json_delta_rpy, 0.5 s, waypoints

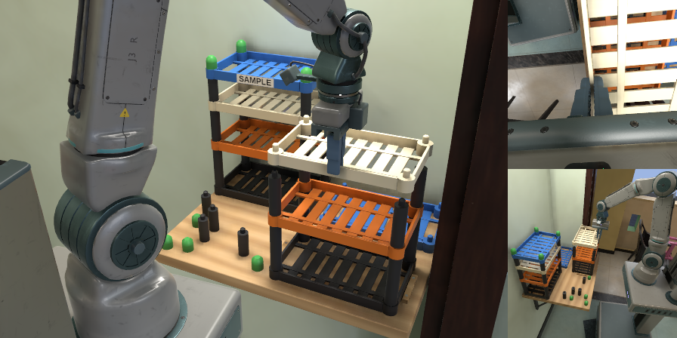R 359 -216 1040, 0 0 -100, 99 -10 0, 4. Base. Camera -438 -396 1473, 81 33 -47, 37 -93 -3

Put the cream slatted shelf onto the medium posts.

{"arm": {"position": {"x": -0.2, "y": 0.5, "z": -21.8}, "rotation": {"roll": -0.6, "pitch": -0.5, "yaw": 0.0}, "grip": 0.00}}
